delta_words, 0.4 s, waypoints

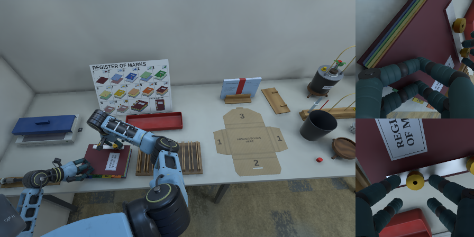R -336 839 465, 2 100 8, -96 0 29, 35, tips 18 -26 131, 19 26 131, -19 26 131, -19 -25 131. L -448 856 341, 47 74 49, 52 -68 52, 0, tips 19 7 128, 19 0 122, -19 -1 121, -19 6 128. Base. Camera 909, -3 81 58, 100 3 0

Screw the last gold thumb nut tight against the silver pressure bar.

R left 18 near 2 ccw 61 open 1t500500501i500500500m500500500r500500500 L right 2 down 5 away 1 tipright 1t500503502i500491504m500494505r500500501 B500500500
